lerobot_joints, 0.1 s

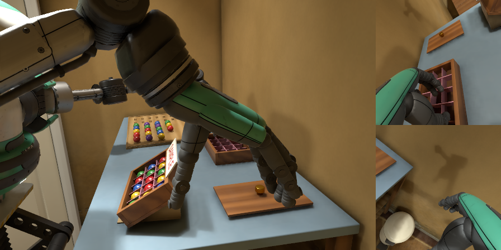R joints 114 82 -75 108 -97 81 -154, 520 -376 216, 0 0 -100, 100 0 0, 96, tips 15 -12 123, 21 106 124, 4 106 125, -13 107 122, -28 104 102. L joints 96 43 -74 50 116 -78 -66, 660 283 77, 3 -8 -100, -35 93 -8, 38, tips 15 -20 125, 24 -73 126, 6 -73 126, -10 -40 66, -21 -39 59. Torso joints 171. Base. Camera 443 -638 377, 13 95 -28, 99 -15 -5
{"right_j1.pos": 114.2, "right_j2.pos": 81.9, "right_j3.pos": -75.5, "right_j4.pos": 107.7, "right_j5.pos": -96.6, "right_j6.pos": 81.0, "right_j7.pos": -154.2, "right_grip.pos": 100, "right_thumb_x.pos": 15.0, "right_thumb_y.pos": -12.1, "right_thumb_z.pos": 123.1, "right_index_x.pos": 21.1, "right_index_y.pos": 105.7, "right_index_z.pos": 124.2, "right_middle_x.pos": 4.0, "right_middle_y.pos": 106.4, "right_middle_z.pos": 125.3, "right_ring_x.pos": -12.5, "right_ring_y.pos": 106.7, "right_ring_z.pos": 121.6, "right_little_x.pos": -28.1, "right_little_y.pos": 104.4, "right_little_z.pos": 102.2, "left_j1.pos": 96.4, "left_j2.pos": 43.4, "left_j3.pos": -73.8, "left_j4.pos": 49.9, "left_j5.pos": 116.5, "left_j6.pos": -78.1, "left_j7.pos": -66.3, "left_grip.pos": 40, "left_thumb_x.pos": 14.7, "left_thumb_y.pos": -19.8, "left_thumb_z.pos": 124.8, "left_index_x.pos": 23.8, "left_index_y.pos": -73.1, "left_index_z.pos": 125.9, "left_middle_x.pos": 6.5, "left_middle_y.pos": -73.0, "left_middle_z.pos": 125.6, "left_ring_x.pos": -9.7, "left_ring_y.pos": -39.9, "left_ring_z.pos": 66.0, "left_little_x.pos": -21.0, "left_little_y.pos": -38.7, "left_little_z.pos": 59.2, "t1.pos": 171.1, "forward.pos": 0.0, "left.pos": 0.0, "turn_left.pos": 0.0}

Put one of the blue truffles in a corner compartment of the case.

{"right_j1.pos": 114.2, "right_j2.pos": 81.9, "right_j3.pos": -75.5, "right_j4.pos": 107.7, "right_j5.pos": -96.7, "right_j6.pos": 81.0, "right_j7.pos": -154.1, "right_grip.pos": 100, "right_thumb_x.pos": 14.9, "right_thumb_y.pos": -12.0, "right_thumb_z.pos": 123.1, "right_index_x.pos": 21.1, "right_index_y.pos": 105.6, "right_index_z.pos": 124.2, "right_middle_x.pos": 3.9, "right_middle_y.pos": 106.3, "right_middle_z.pos": 125.3, "right_ring_x.pos": -12.6, "right_ring_y.pos": 106.7, "right_ring_z.pos": 121.6, "right_little_x.pos": -28.2, "right_little_y.pos": 104.3, "right_little_z.pos": 102.2, "left_j1.pos": 96.4, "left_j2.pos": 43.4, "left_j3.pos": -73.8, "left_j4.pos": 49.9, "left_j5.pos": 116.5, "left_j6.pos": -78.1, "left_j7.pos": -66.4, "left_grip.pos": 40, "left_thumb_x.pos": 14.8, "left_thumb_y.pos": -19.8, "left_thumb_z.pos": 124.8, "left_index_x.pos": 23.8, "left_index_y.pos": -73.2, "left_index_z.pos": 125.9, "left_middle_x.pos": 6.4, "left_middle_y.pos": -73.0, "left_middle_z.pos": 125.6, "left_ring_x.pos": -9.8, "left_ring_y.pos": -39.9, "left_ring_z.pos": 65.8, "left_little_x.pos": -21.5, "left_little_y.pos": -38.9, "left_little_z.pos": 58.5, "t1.pos": 171.1, "forward.pos": 2.4, "left.pos": -8.0, "turn_left.pos": 1.1}
